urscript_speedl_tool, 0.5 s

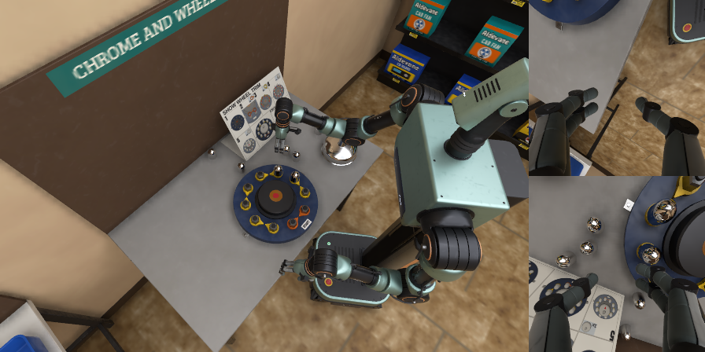R 80 1116 816, 0 100 0, -21 0 -98, 52, tips 0 -35 145, 12 34 147, -12 34 147. L 108 1131 230, -34 94 4, 87 33 -36, 52, tips 0 35 146, 12 -34 146, -12 -34 146. Base. Camera 1292, 0 87 50, 100 0 0

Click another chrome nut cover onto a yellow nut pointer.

speedl(in_tool([-0.020, -0.245, 0.055, 0.01, 0.00, 0.35]), a=5) # right
rq_move(148) # right
set_thumb([0.000, 0.000, 0.000]) # right
set_index([0.000, 0.000, 0.000]) # right
set_middle([0.000, 0.000, 0.000]) # right
speedl(in_tool([0.001, -0.001, 0.000, 0.00, 0.00, 0.00]), a=5) # left
rq_move(148) # left
set_thumb([0.000, 0.000, 0.000]) # left
set_index([0.000, 0.000, 0.000]) # left
set_middle([0.000, 0.000, 0.000]) # left
set_base([0.000, 0.000, 0.000])
